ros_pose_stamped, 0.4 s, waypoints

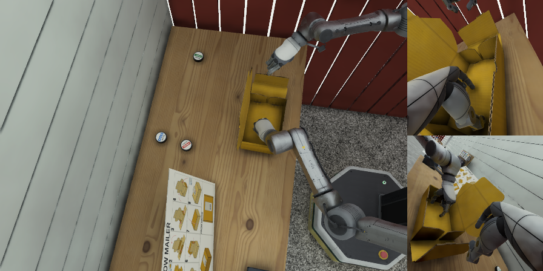R 649 -400 170, 34 17 -93, 55 76 34, 20, tips 16 26 122, 17 76 123, 7 47 80, -11 43 71. L 644 -177 17, 1 0 -100, -55 84 0, 47, tips 12 -8 133, 16 -95 135, 7 -47 80, -11 -44 71. Base. Camera 718 327 1388, 13 -31 -94, -98 -18 -7
right_pose: {position: {x: 0.6492, y: -0.4005, z: 0.1695}, orientation: {x: 0.317, y: 0.929, z: 0.138, w: 0.135}}
right_gripper: {position: 0.0195}
right_thumb: {thumb_x: 0.0156, thumb_y: 0.0257, thumb_z: 0.1220}
right_index: {index_x: 0.0172, index_y: 0.0757, index_z: 0.1232}
right_middle: {middle_x: 0.0068, middle_y: 0.0472, middle_z: 0.0797}
right_ring: {ring_x: -0.0111, ring_y: 0.0433, ring_z: 0.0711}
left_pose: {position: {x: 0.6444, y: -0.1770, z: 0.0174}, orientation: {x: -0.287, y: 0.958, z: -0.001, w: 0.003}}
left_gripper: {position: 0.0469}
left_thumb: {thumb_x: 0.0117, thumb_y: -0.0082, thumb_z: 0.1331}
left_index: {index_x: 0.0158, index_y: -0.0954, index_z: 0.1346}
left_middle: {middle_x: 0.0069, middle_y: -0.0472, middle_z: 0.0803}
left_ring: {ring_x: -0.0106, ring_y: -0.0436, ring_z: 0.0712}
base: {forward: 0.0000, left: 0.0000, turn_left: 0.000}

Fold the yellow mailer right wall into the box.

right_pose: {position: {x: 0.6472, y: -0.4260, z: 0.1521}, orientation: {x: 0.322, y: 0.913, z: 0.220, w: 0.120}}
right_gripper: {position: 0.0262}
right_thumb: {thumb_x: 0.0144, thumb_y: 0.0214, thumb_z: 0.1220}
right_index: {index_x: 0.0162, index_y: 0.0806, index_z: 0.1232}
right_middle: {middle_x: 0.0068, middle_y: 0.0472, middle_z: 0.0799}
right_ring: {ring_x: -0.0111, ring_y: 0.0433, ring_z: 0.0712}
left_pose: {position: {x: 0.6443, y: -0.1762, z: 0.0042}, orientation: {x: -0.290, y: 0.957, z: -0.001, w: 0.000}}
left_gripper: {position: 0.0457}
left_thumb: {thumb_x: 0.0128, thumb_y: -0.0124, thumb_z: 0.1340}
left_index: {index_x: 0.0156, index_y: -0.1006, index_z: 0.1346}
left_middle: {middle_x: 0.0069, middle_y: -0.0472, middle_z: 0.0804}
left_ring: {ring_x: -0.0106, ring_y: -0.0436, ring_z: 0.0707}
